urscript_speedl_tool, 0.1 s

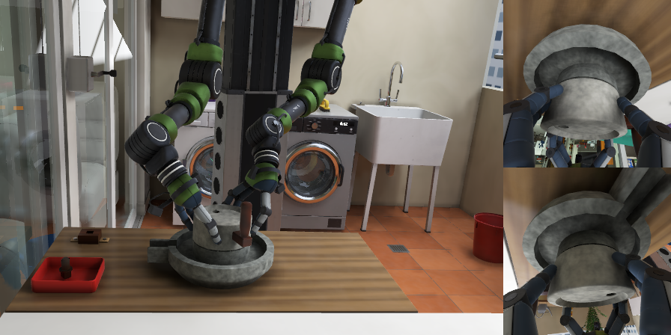R -81 434 1007, 38 88 30, -60 -2 80, 88, tips 0 -52 145, 12 44 147, -12 62 145. L 3 434 1071, -39 87 -28, 60 1 -80, 85, tips 0 52 145, 12 -42 147, -12 -58 145. Base. Camera 545, 2 27 96, 100 -6 0

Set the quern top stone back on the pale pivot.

speedl(in_tool([0.029, 0.000, -0.016, 0.00, 0.00, 0.00]), a=5) # right
rq_move(73) # right
set_thumb([0.000, -0.009, -0.002]) # right
set_index([0.000, 0.017, -0.001]) # right
set_middle([0.000, 0.019, -0.002]) # right
speedl(in_tool([0.036, 0.009, -0.016, 0.00, 0.00, 0.00]), a=5) # left
rq_move(77) # left
set_thumb([0.000, 0.014, -0.001]) # left
set_index([0.000, -0.011, -0.001]) # left
set_middle([0.000, -0.013, -0.001]) # left
set_base([0.000, 0.000, 0.00])
